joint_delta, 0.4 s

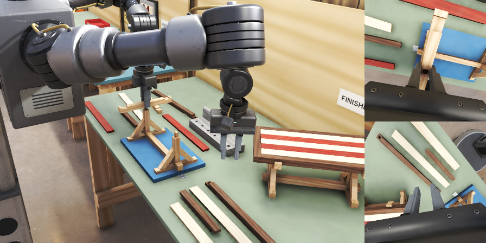R joints 115 55 -125 119 -70 5 93, 440 -389 208, 0 0 -100, -84 55 0, 24. L joints 99 14 -113 118 -68 -1 11, 424 113 160, 0 1 -100, 0 -100 -1, 19. Torso joints 821. Base. Camera -66 -1016 714, 44 77 -46, 87 -49 1

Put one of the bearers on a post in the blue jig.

R500499500499500501500500 L481499491489506482490481 B500500500
